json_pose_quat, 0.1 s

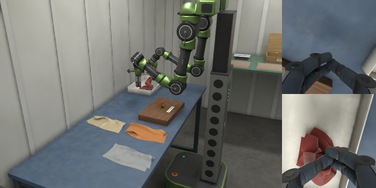R 492 -197 963, -1 0 -100, -97 -25 1, 0, tips 0 -2 140, 12 3 143, -12 7 145. L 460 153 1003, 0 1 -100, 33 -94 -1, 0, tips 0 5 145, 12 -4 146, -12 -4 146. Base. Camera -343 1837 1690, 39 -84 -38, -91 -42 -1
{"right": {"position": [0.492, -0.197, 0.963], "rotation": [0.004, 0.791, -0.611, -0.004], "gripper": 0.000, "thumb": [0.000, -0.002, 0.140], "index": [0.012, 0.003, 0.143], "middle": [-0.012, 0.007, 0.145]}, "left": {"position": [0.460, 0.153, 1.003], "rotation": [0.006, -0.986, -0.168, 0.001], "gripper": 0.000, "thumb": [0.000, 0.005, 0.145], "index": [0.012, -0.004, 0.146], "middle": [-0.012, -0.004, 0.146]}, "base": [0.000, 0.000, 0.000]}

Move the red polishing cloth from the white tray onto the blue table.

{"right": {"position": [0.494, -0.196, 0.977], "rotation": [-0.001, 0.797, -0.604, 0.003], "thumb": [0.000, 0.008, 0.135], "index": [0.012, -0.004, 0.140], "middle": [-0.012, -0.006, 0.139]}, "left": {"thumb": [0.000, 0.004, 0.144], "index": [0.012, -0.002, 0.145], "middle": [-0.012, -0.002, 0.145]}}
